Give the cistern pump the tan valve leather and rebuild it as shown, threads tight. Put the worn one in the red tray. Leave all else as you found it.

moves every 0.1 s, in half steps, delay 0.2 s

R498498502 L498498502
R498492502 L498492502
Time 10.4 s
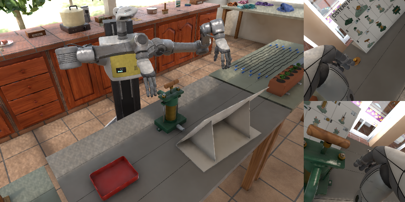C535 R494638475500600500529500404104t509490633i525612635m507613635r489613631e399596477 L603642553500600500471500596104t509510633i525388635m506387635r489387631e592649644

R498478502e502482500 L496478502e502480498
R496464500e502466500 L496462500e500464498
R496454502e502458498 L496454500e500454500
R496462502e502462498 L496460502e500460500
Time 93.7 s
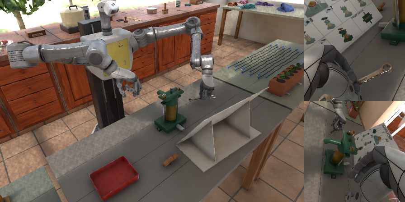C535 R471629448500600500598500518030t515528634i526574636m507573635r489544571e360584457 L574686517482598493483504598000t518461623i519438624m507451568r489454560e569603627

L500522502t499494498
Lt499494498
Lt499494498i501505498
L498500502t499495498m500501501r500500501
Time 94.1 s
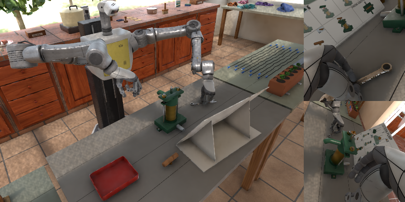C535 R471629448500600500598500518030t515528634i526574636m507573635r489544571e360584457 L576694518482598492482504598000t518461623i519438623m507451568r489454560e569608626

Lt499494498
Lt499495498i501504498m500501502
Lt499494498i501505498r500500501
Rt499496501i499506501m499496498 Lt499493497i501506497
Rt497485502i497518503m499482485 Lt499495498i501505498m500499499
Rt496473501i496529501m499473464 Lt499495498m500499500
Rt495469498i495531497m500481458 Lt499494498
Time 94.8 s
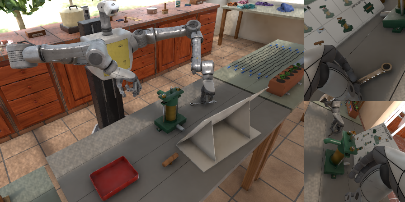C535 R471629448500600500598500518031t515527635i525575636m507573635r489544571e360584457 L576694518482598492482504598000t518461623i519438623m507452570r489454562e569608626

Rt497476497i494521496m501492463 Lt499493497i501506497m500500499r500500499
Ri495510497m501499483 Lt499493497
Rm501499493 Lt499493497
Rm500500497 Lt499493497r500500499
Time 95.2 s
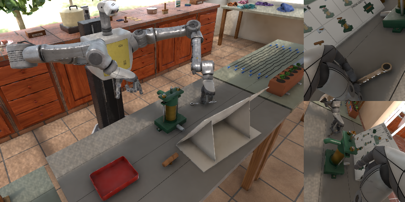C535 R471629448500600500598500518067t509495634i520610635m506547589r489544571e360584457 L576694518482598492482504598000t518461623i519438623m507451569r489454562e569608626

Lt499493497
R500498502500502500500t501504500i500494501m500501498 Lt499495498i501504498
R506498506500516500500t501507501i500490501 L498500500500498500500t500499500i500501500
R513496507500530500500t502510501i500488501 Lt500501500i500499500r500500501
R517496509498536500500t502510500i500489500 L498500502500500500500
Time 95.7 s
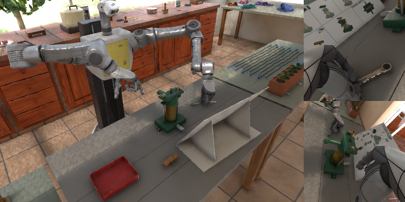C535 R471629448500600500599500517072t509491633i517611635m507547581r489544571e360584457 L576694518482598492482504598000t518461622i519438623m507452568r489454560e569608626

R519498509498538500500t502511500i500490500e512484503 L498500502500504500500t500501500i500498500
R519498511500538498500t502510500i500490500e514484503 L498500500500502500500t500502500
R517496511500540498500t502510500i500490500 L498492500t499504500i499496500
R517498509500540500500t502510500i500489500 L498470500500498500500t499507500i499493500m500501504r500501503
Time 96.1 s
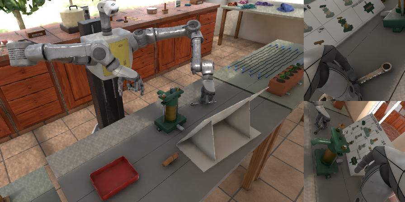C535 R474629449500600500600500493051t511504634i517595635m507547580r489544571e361582457 L576694518482598492482504598001t518462622i519437623m507452568r489454561e569608626

R517496509498538500500t502510500i500489500 L494444500500500500500t499507500i499493501m500500506r500501505
R517498509498538500500t502510500i500489500 L482420501500508496500m500500506r500501506e492458507
R517496511500538500500t501508500i499489500 L470406500501518492500m500500506r500501506
R515496509500538498500t501507500i499495500 L462398499501524492500i499499500m500501505r500502505
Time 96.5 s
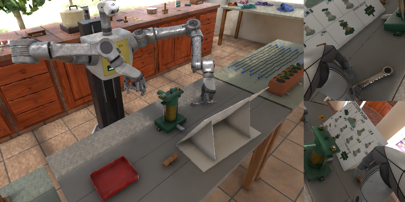C535 R478629451500600500594500466032t513516634i517582635m507547580r489544571e365579457 L576689518482598492482504598011t517468622i518430623m507452572r489455564e569606627

R515498509500538500500t501508500i500495500 L456398497501526492500m500501505r500501503
R517500509498540500500t500499500 L454398498501528490500
R519498509498540500500t500504499i501490498m500500498r500500499e550482502 L454398500503528490500e490460497
R519496509498538500500t500501500i500499500m499500500r500500501e550480504 L454398500503528492500e489458493
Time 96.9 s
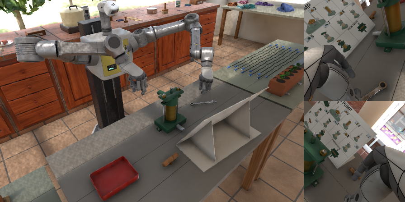C535 R482628452500600500581500442018t515526634i516573636m507547580r489544571e371577457 L570670518487599495497505600014t516470622i518428624m507453579r489457571e567596630

R517496509500538500500t501504500r500500501e553482506 L456396499503526492500
R517496509500538500500t500503501m500500501 L456396497501526492500
R517498509500538500500t500503499i500497499r500500499 L456398497501526492500
R517498509498538500500t500509498i501490497m500500497r500500497 L460408499501524492500
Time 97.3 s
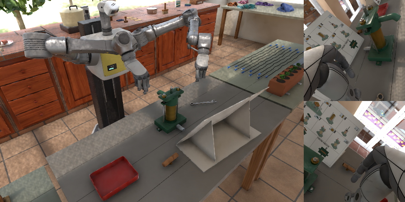C535 R486628454500600500562500421014t515528634i517569635m506547580r489543572e381573458 L561649518493600498516503599014t516470622i518428624m507453580r489456571e564588631

R517498509498538502500t500501500i500501500m500499500r500500499 L466426501502520494500
R517498511500538502500m500500501r500500501 L480458500502512496500e495482484
R517496511500538500500 L492484499
R517496509498538500500
